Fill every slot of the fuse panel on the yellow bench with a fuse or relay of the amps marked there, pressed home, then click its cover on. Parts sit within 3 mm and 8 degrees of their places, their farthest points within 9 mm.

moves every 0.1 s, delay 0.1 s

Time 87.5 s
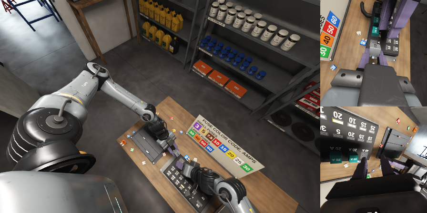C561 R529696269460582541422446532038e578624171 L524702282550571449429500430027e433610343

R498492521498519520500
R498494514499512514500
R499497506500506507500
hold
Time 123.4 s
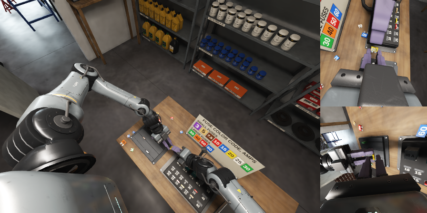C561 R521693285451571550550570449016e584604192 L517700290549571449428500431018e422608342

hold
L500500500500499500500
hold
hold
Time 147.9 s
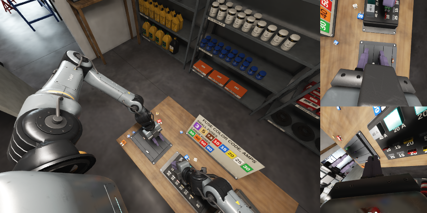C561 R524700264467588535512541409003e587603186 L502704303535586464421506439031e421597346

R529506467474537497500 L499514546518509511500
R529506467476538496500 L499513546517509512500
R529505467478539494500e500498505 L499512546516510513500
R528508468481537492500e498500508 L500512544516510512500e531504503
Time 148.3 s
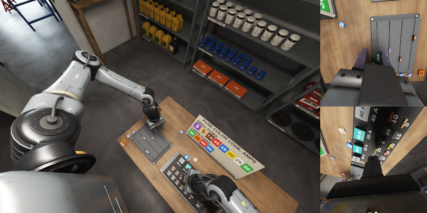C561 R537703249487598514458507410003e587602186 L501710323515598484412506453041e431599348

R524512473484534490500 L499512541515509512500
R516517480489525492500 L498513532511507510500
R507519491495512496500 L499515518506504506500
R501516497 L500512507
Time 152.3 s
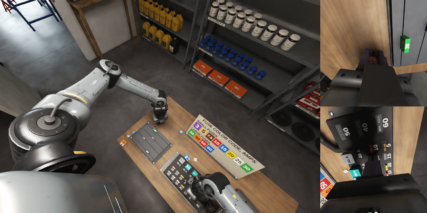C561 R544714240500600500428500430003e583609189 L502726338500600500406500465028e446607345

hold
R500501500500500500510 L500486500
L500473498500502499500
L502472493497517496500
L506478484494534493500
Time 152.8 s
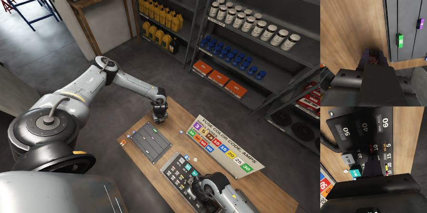C561 R544714240500600500428500430014e583609189 L502718336503600498403502475028e442603347

L507484478494541490500
L509489474495542487500
L508492472496543485500
R500498500 L508492472498543484500e492492502
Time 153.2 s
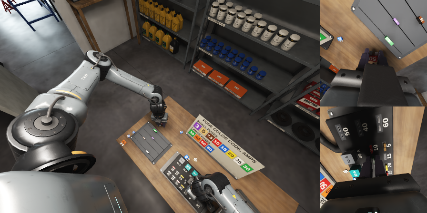C561 R544714240500600500428500430013e583609189 L506712325515598485409520537028e437599348

R499488501500499500500 L509492472500542483500
R498477504502496501500 L509492473501541482500
R492475517507483506500 L508493473502541480500
R485479528513468509500 L508493473503540478500
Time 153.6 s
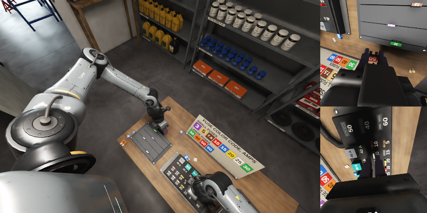C561 R543706244496600505437501422013e586605187 L510708313528592472458538582028e434597349

R482484536517462509500 L509491473504539477500
R480488539519462508506e504492498 L508491473506538476500
R480489540522463506500e502494501 L508491473508537475500
R480490540524464504500e501497501 L508492474509535474500
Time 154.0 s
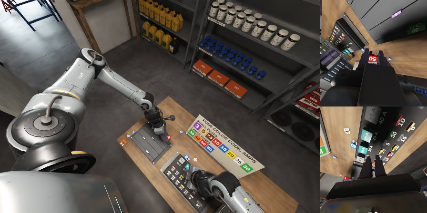C561 R534700260476594525488522403013e587601187 L513704301540583460524533591028e432597348

R480489539526465501500e499500503 L508492474509533474500
R480488539528466500500e497503506 L507493477509529476500
R482489536527469499500e497503507 L505494483507521481500
R484490533526474497500e496504509 L503496489504513487500
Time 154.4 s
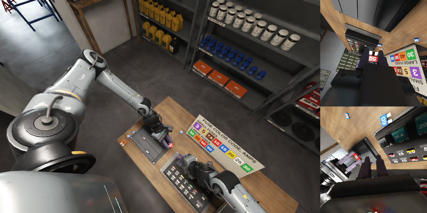C561 R526695277458580543534558426019e586602190 L516701291548573451567505574028e433599348

R488492525521481497500 L501498495502506493500
R492495516514488498500 L500500499501502498500
R496498508507494499500 L500500500
hold
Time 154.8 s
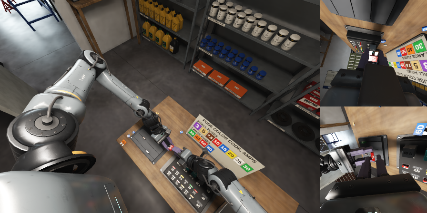C561 R522692285451571550550571449019e585602192 L517701290549571450572500570028e432599348

hold
hold
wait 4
R497504503
R494508506
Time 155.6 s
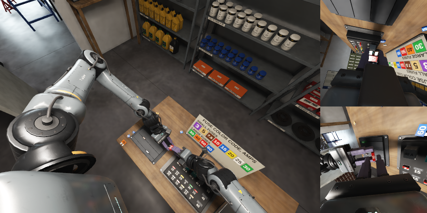C561 R522693285451571551549571449019e584603193 L517701290549571450572500570028e432599348

R492510507
R494509506
R496506505
R497504503
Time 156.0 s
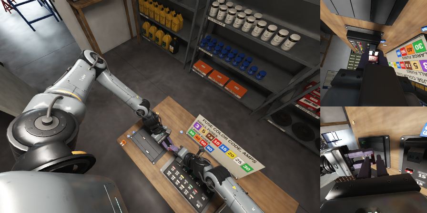C561 R519696288451571550549571449019e582606196 L517701290549571450572500570028e432599348

hold
hold
R500499501501500500480
hold
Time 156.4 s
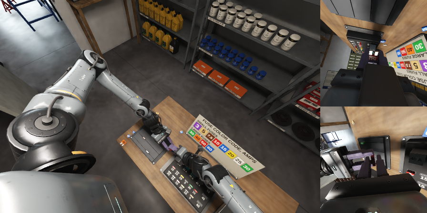C561 R518697288451571551549571449019e581607196 L517701290549571450572500570028e432599348

R500500500
hold
hold
hold
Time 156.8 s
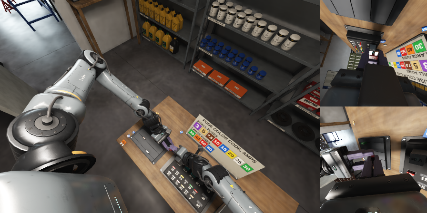C561 R518697288451570551549571450007e581607196 L517701290549571450572500570028e432599348

hold
hold
L500500500500500500513
hold
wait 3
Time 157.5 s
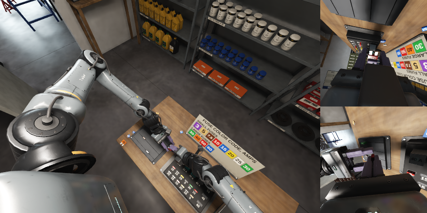C561 R518697288451570551549571450007e581607196 L517701290549571450572500570041e432599348

hold
R505501494497502500500 L497499504500500501500
R515501485493506501500 L492498512500499502500
R527502474486513503500 L500500510499492509500
R536503463476523504500e513486479 L518505497499482520500e527503502
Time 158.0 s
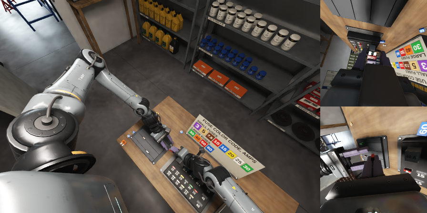C561 R523697284453574549545567441007e584605191 L515700293548573451570503572041e431597348

R543504457471530503500e513483480 L532508487500475526500
R545504456471533501500 L535509485501471528500
R544504456472535499500 L532509485502470527500
R545503456474537497500 L532509486504469525500
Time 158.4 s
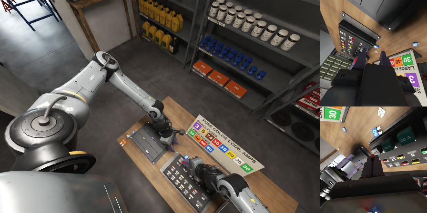C561 R541699265469589532506536407007e589599182 L527704288533588466532523592041e455603346

R544503456476538496500e506489488 L533508486506467522500
R544503455478539494500 L533508485508466521500
R542506458481538491500 L529512488509467519500
R538511462484535490500 L522518491510469516500
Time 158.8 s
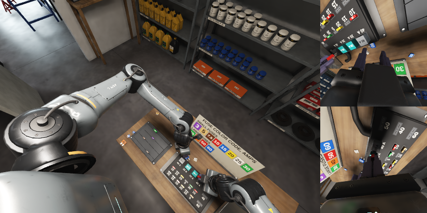C561 R561701246489599511452505413007e591596177 L542708282513598487477516596041e484610332

R526515473489525493500 L511522495509476512500
R512518487495511496500 L504520497506486507500
R502516498 L500514501503494503500
R498508501500500500500
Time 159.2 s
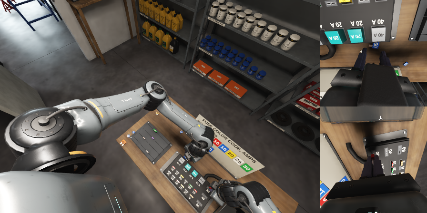C561 R570707236500600500428500430007e590600177 L547716280500600500448500585041e495615320

hold
L500500499
R500500500
hold
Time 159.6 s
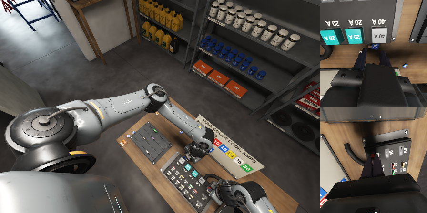C561 R570708236500600500428500430007e590600177 L546717280500600500447500585041e495615320

hold
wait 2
R500502500 L500505500500499500500
R501503500 L501510500500498500500
R500505500 L500514499
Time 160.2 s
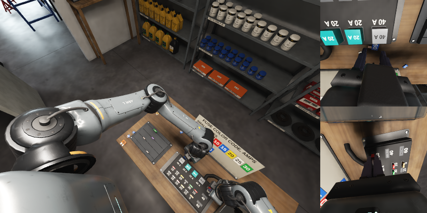C561 R570709236500600500428500430007e590600177 L547719280500600500446500584041e495616319

R500506500 L500515500500499500500
R500507499 L500513500
R501508498e500500500 L500509500
R502509498 L501506500
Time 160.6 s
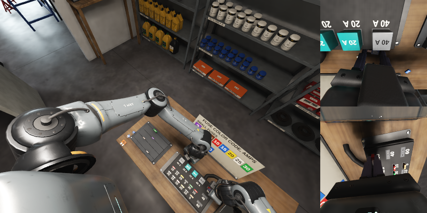C561 R570712236499600500429500430007e589601177 L547725280499600500446500584041e495619317

R502509497 L500505500
L500503500
R501507498 L500501500
R500506499
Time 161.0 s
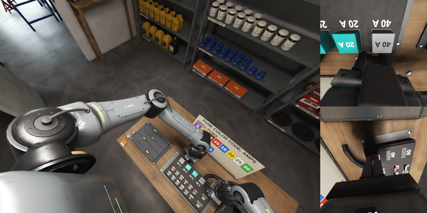C561 R570713236499600500429500430007e589601178 L547726280500600500446500584041e495619316

R499506500
R498505501
R498506501
hold
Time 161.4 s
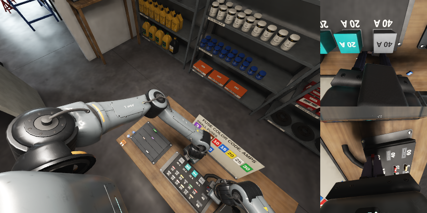C561 R570713236500600499428500430007e589602179 L547726280500600500446500584041e495619316

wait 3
L498500501
hold
hold
L499499501
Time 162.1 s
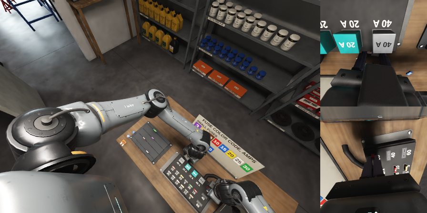C561 R570713236500600499428500430007e589602179 L547726280500600500446500584041e494619317

hold
L499500501
R499509500
R499511500
R499512499
R499511499
R500507500
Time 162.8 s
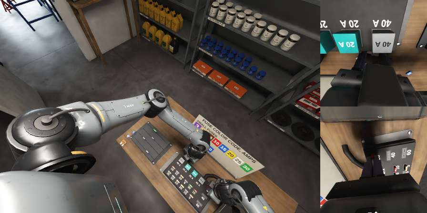C561 R570713236500600499429500430007e589602179 L547726280500600500446500584041e494619317

R500503500 L499500500500500500475
R500502500
hold
hold
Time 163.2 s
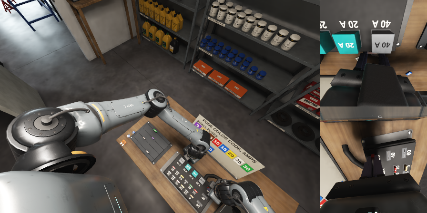C561 R570713236500600499429500430007e589602179 L546726280500600500446500584033e494619317

hold
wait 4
L501500500
hold
hold
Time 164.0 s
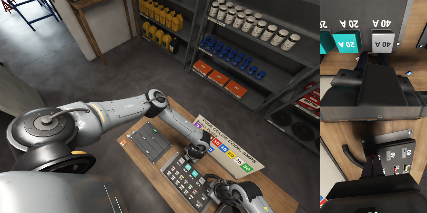C561 R570713236500600500429500430007e589602179 L547726280500600500446500584033e495619316

hold
R500500500500500500500
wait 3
R500501500500500500510 L500498501500493500500
L500496504500485500500
L500497508500476500500
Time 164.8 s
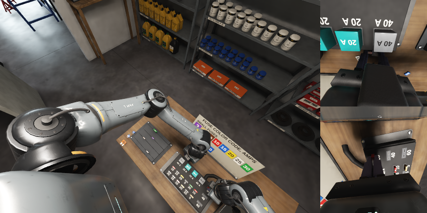C561 R570713236500600500429500430007e589602179 L547725281500600500436500577033e494619317

L501500510500468500500
L501501510500466500500
L501501509500470500500
R500500500501500500500 L501502506500479500500
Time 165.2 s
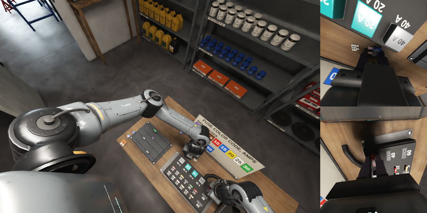C561 R570713236500600499428500430017e589602179 L547725285500600500408500539033e490623318

R500498500 L500504503500488500510
R499488500 L500503501
R498478502501496502500
R496478503507482506500
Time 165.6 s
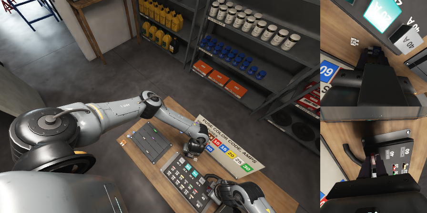C561 R569708237499600501430500428017e590599177 L547726286500600500404500529034e489624318

R493484504513469509500 L500500499500500500500
R489487504517463509500 L500500499
R487487507520462507503e504489472
R487488507522462505500e502491475
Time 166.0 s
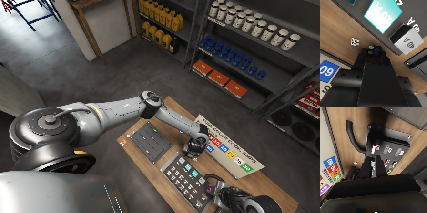C561 R565701239481596520475515404017e593594164 L547726286500600500404500529043e489624318

R486489506523463504500e500495476 L500499500
R486489506525465502500e499497477 L500490499500503500500
R486489506527467500500e498500479 L500482500500510500500
R487489507528469498500e498500483 L500485501500525500500
